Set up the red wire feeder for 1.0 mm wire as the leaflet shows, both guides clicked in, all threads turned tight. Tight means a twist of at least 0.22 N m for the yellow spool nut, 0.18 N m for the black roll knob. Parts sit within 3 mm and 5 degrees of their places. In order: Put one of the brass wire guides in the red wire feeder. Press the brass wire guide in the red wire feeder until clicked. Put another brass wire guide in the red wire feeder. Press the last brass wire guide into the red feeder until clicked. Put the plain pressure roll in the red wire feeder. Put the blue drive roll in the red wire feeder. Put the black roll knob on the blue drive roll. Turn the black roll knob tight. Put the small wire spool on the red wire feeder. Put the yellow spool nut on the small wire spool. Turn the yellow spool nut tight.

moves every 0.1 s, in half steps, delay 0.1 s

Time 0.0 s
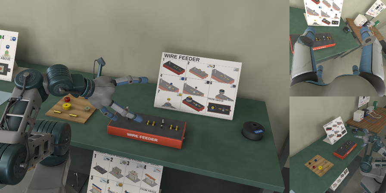C531 R490627449574550546540523411160t500407658i593500658m500593658r407500658e419622367

hold
R500494500
R500482500e500482500
R500472500e501470498
R500470500e501468498
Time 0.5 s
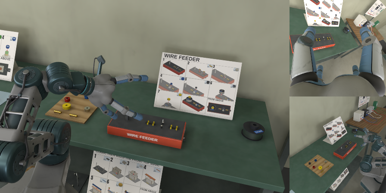C531 R490623449574550546540523411160t500407658i593500658m500593658r407500658e418619367

R500482500e500482500
hold
hold
B500500499
B500500492
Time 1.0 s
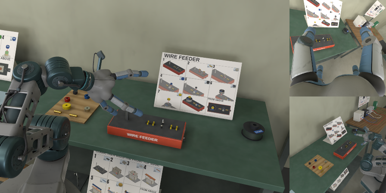C531 R490621450574550546540523411160t500407658i593500658m500593658r407500658e418617367

B500500479
R503500499 B500500465
B500500454
B500500444
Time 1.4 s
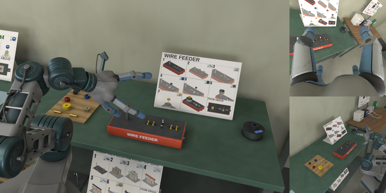C531 R495621444577550540533523408160t500407658i593500658m500593658r407500658e418617367

B500500436
B500500430
R501500498 B500500426
R501500498 B500500424
